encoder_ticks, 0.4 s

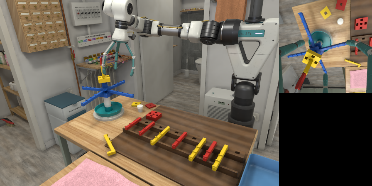R joints 122 80 -98 94 -94 102 141, 491 -502 1090, 16 -13 -98, 63 78 0, 136, tips 0 -74 199, 64 37 200, -64 37 199. Torso joints 334. Base. Camera 1140 169 1339, -71 -59 -38, -61 79 -7
3433,2957,928,3116,983,3211,3653,136,0,-74,199,64,37,200,-64,37,199,334,0,0,2048

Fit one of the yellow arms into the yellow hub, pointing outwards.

3422,2934,928,3096,993,3199,3616,124,0,-66,199,58,34,200,-57,33,199,334,0,0,2048
